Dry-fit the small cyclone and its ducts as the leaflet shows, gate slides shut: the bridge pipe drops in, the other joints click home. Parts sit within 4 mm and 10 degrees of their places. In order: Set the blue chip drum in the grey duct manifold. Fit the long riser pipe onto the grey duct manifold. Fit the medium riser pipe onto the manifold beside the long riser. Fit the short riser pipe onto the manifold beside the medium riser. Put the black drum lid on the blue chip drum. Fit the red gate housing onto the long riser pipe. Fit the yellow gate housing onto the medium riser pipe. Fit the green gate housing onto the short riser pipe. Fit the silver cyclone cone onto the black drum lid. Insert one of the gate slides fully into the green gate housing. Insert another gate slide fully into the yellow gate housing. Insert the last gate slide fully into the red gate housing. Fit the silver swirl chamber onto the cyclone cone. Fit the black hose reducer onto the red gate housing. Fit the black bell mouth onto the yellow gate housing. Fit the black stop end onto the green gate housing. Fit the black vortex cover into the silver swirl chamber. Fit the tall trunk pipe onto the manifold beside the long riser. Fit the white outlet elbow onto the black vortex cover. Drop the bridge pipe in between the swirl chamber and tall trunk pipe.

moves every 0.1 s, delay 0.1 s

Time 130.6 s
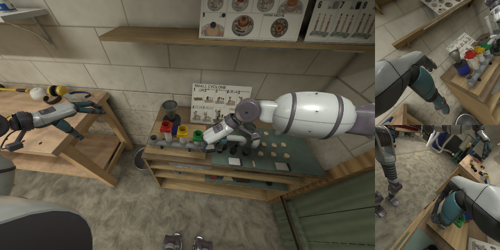C549 R526635326501600500401501489023t521527653i522587654m509556579e650552284 L391605343524591534447542427119t521514652i530370654m506370654e361623210

R460518499501517501500
R473522499501511501500
R486521500501506502500t503516497e491513507
R496514500
R499506500501501501500
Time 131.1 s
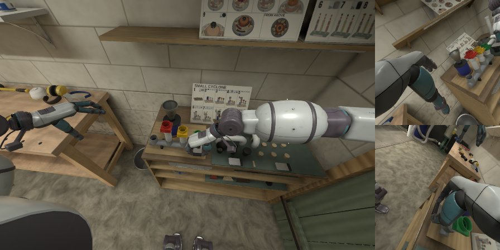C549 R512644326501600499401501510024t522527653i522587654m509556579e642557294 L391604343525591534447542427119t521514652i530370654m506370654e361623210

hold
hold
R500501504
R500501509501499500500
R500501511
